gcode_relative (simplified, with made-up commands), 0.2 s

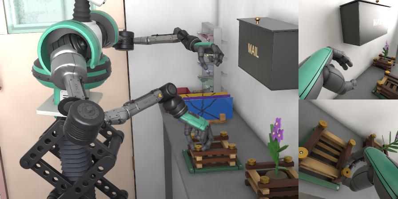R 450 -183 88, 0 1 -100, 100 1 0, 17, tips 16 31 124, 24 62 126, 6 64 125, -10 43 56, -22 41 51. L 519 170 291, 11 -70 -71, -85 30 -43, 32, tips 15 -23 124, 24 -71 125, 6 -70 125, -10 -40 66, -21 -39 59. Base. Camera 402 -1432 641, -8 95 -29, 100 7 -4

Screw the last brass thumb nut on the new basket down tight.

T1 G91 G1 X-0.5 Y-0.3 Z0.1 A0.0 B-0.2 C-18.6 S2.6
T1 M100 (thumb) 0.2 -0.9 0.0
